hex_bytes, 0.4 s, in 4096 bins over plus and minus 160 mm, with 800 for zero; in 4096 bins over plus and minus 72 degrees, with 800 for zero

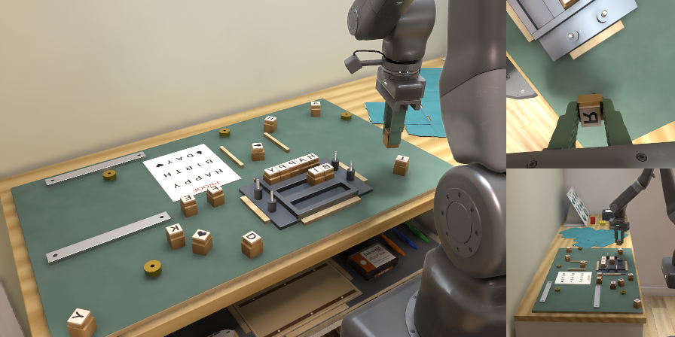R 256 421 799, 1 100 0, -8 0 100, 26. Base. Camera 528, -2 52 85, 100 3 0

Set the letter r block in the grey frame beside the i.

C6F7168038007FC665FFF800800800
